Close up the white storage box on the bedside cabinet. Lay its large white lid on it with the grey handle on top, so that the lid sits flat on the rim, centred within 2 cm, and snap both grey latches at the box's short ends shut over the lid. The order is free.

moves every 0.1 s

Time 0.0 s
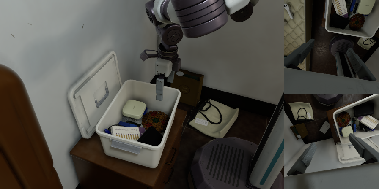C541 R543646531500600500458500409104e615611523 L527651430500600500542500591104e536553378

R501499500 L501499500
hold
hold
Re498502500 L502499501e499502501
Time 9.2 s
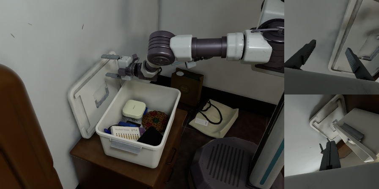C541 R544706552405523478530587461000e673673572 L459680514410513542512599494093e524615442

R500519499e498522500 L501519499e500522500
R500520499e498522500 L501520499e500522500
R500520499e498522500 L501520499e500523500
R501521499e499522500 L501521499e500523500
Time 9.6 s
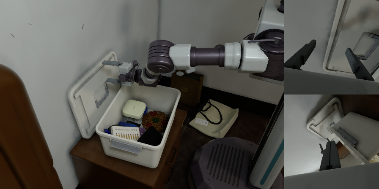C541 R544715552405523478530587461000e673682572 L459689514410513542512599494093e524624442

R501521500e499522500 L500521499e500524500
R501521500e498522500 L500521499e500524500
R500520499e498522500 L501520499e500523499
R500517499e499521501 L501517499e500520499
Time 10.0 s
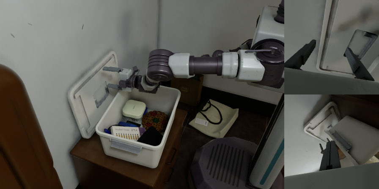C541 R544723552405523478530587461000e673690572 L459697514410513542512599494093e524633442

R501514499e499520502 L501514499e499518498
R501510500e499514502 L500509499e499513498
R501507499e498509501 L500506499e500510499
R500503499e498504500 L501503499
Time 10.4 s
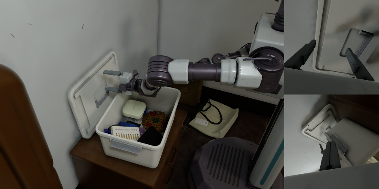C541 R544729552405523478530587461000e674696573 L459702514410513542512599494093e523638441

Re498502499
hold
hold
L499500499
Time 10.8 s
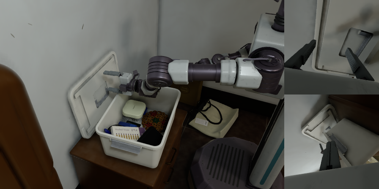C541 R544729552405523478530587461000e674697573 L459703514410513542512599494093e523638441

L494502502e501510498
L487504505e502518497
L482507507e503525499
L479508508e505527501
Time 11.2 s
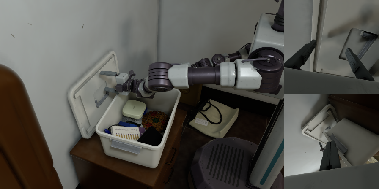C541 R544729552405523478530587461000e674697573 L453705516410513541512599494093e524644441

L481507507e505526503
L483504506e506521503
L488503505e506517502
L491502504e505513504
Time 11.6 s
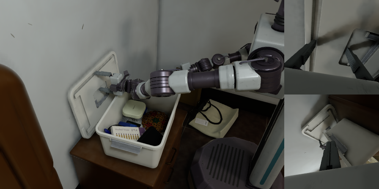C541 R544729552405523478530587461000e674697573 L447707519410513542512599494093e526652441

L494501502e504510502
L497499501e503507501
L499499500
hold
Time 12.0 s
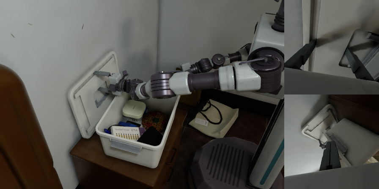C541 R544729552405523478530587461000e674697573 L445707520410513542512599494093e527655442

hold
hold
L500499499500500500490
L500499499500500500490
L500499499501500500460
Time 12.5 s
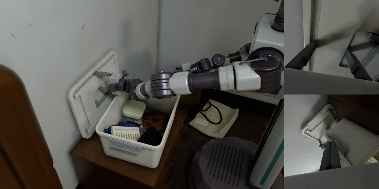C541 R544729552405523478530587461000e674697573 L445707520410513542511599494086e527655442

L501501499500500499460
L501501499500500499490
L501501499500500500490
L501501499500500500490
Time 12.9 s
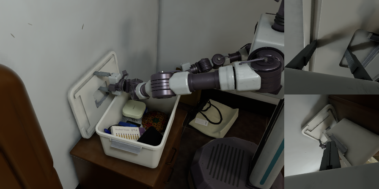C541 R544729552405523478530587461000e674697573 L445707520410513542512599494085e527655442

hold
hold
hold
L502488499500500499500e498496490
L503473498
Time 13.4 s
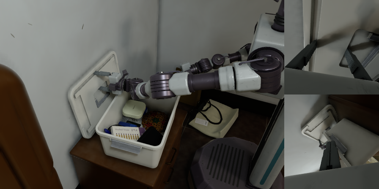C541 R544729552405523478530587460000e674697573 L445707520410514542513599494085e526655440

L503454497
L505445497500500500500
L505441497500500499500
L505439497e494465479
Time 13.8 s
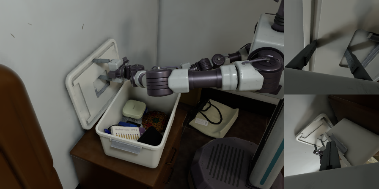C541 R544729552405523478530587461000e674697573 L447684519410516541515599493085e522642431

L504440497500500499500e496470481
L504441497500500499500e497473485
L506446496500500498500e500478486
L507455495499500496500e500484488
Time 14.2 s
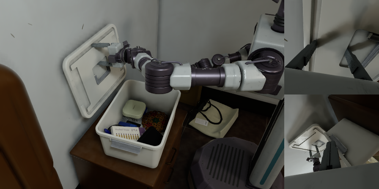C541 R544729552405523478530587461000e674697573 L449665518411519541517598492085e521631423

L508467492497500492500e500489491
L510482489495499489500e499492498
L512495487494499486500e500495502
L513505485493498483500e499493509
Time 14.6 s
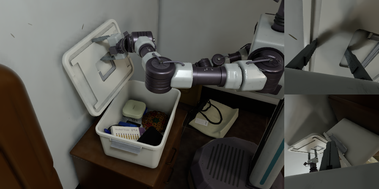C541 R544729552405523478530587461000e674697573 L453657513416538538535592484085e521627421

L514510483493498482500e500489510
L516511483492498482500
L517512482492498481500
L518514483492498481500e502484512
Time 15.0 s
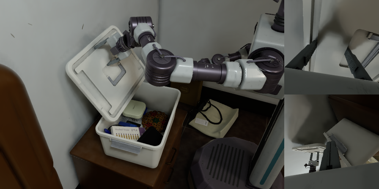C541 R544729552405523478530587461000e674697573 L459662506429563531558578476085e521622424

L522521481492498481500e502481510
L525527479492498481500e503482504
L529534477492498481500e502486503
L532539476492498481500e502488501
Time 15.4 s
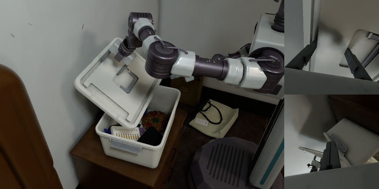C541 R544729552405523478530587461000e674697573 L470675497447582521577557470085e522615426

L534544475492498481500e502489500
L534544475493499481500e502490500
L531543478493499482500e501496503
L525539482494499485500e499505508
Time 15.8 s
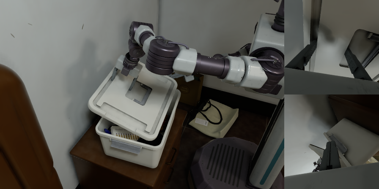C541 R544729552405523478530587461000e674697573 L482693488469594511589533467085e523612425

L518534488495499488500e499507510
L513529493497500490500e499507511
L508519496498500493500e500504509
L504511497
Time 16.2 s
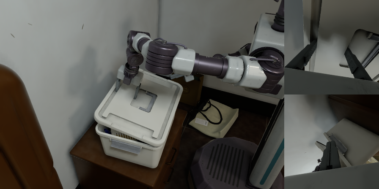C541 R544729552405523478530587461000e674697573 L486703486480598507592521467085e522614428

L502504499
L501501499499500499500
hold
L501498499
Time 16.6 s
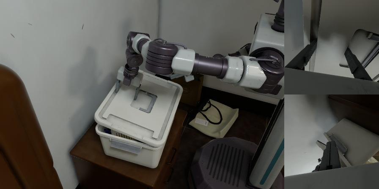C541 R544729552405523478530587461000e674697573 L486705486481598506592520467085e522615429

L502498499500500499500
hold
L501502499500500498500
L502508500499500497500
L502513500499500497500
